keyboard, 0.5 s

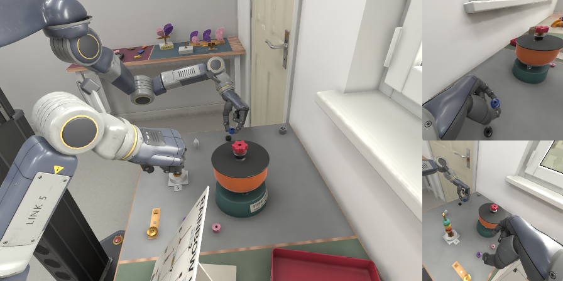R -127 342 404, -14 93 34, 92 0 39, 29, tips 15 16 124, 15 77 125, 7 44 74, -10 40 66, -21 39 59. L 36 503 760, -24 87 -44, -87 1 48, 9, tips 15 -28 124, 16 -60 125, 7 -44 66, -10 -41 59, -21 -40 53. Base. Camera 585, -5 58 81, 100 8 0

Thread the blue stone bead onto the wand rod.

R> x1 L> a73 r62 s58 e3 x9 middle 0 -1 -3 ring 0 -1 -1 little -1 -2 -2
